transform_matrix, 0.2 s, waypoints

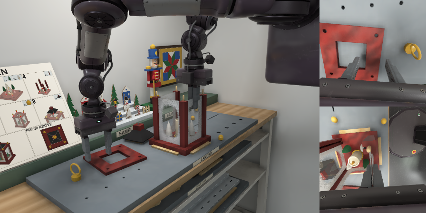R 390 4 167, 0 1 -100, -100 0 0, 2. L 543 289 56, 0 0 -100, 15 99 0, 58. Base. Camera -83 719 391, 64 -73 -26, -76 -65 -3
right matrix: 0.003 -1.000 0.000 0.390 -1.000 -0.003 0.011 0.004 -0.011 0.000 -1.000 0.167; gripper: 0.002
left matrix: -0.988 0.153 0.002 0.543 0.153 0.988 0.003 0.289 -0.002 0.003 -1.000 0.056; gripper: 0.058
base: 0.000 0.000 0.000

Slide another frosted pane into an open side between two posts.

right matrix: 0.003 -1.000 -0.001 0.390 -1.000 -0.003 0.007 0.003 -0.007 0.001 -1.000 0.166; gripper: 0.022
left matrix: -0.988 0.153 0.002 0.544 0.153 0.988 0.003 0.289 -0.001 0.003 -1.000 0.056
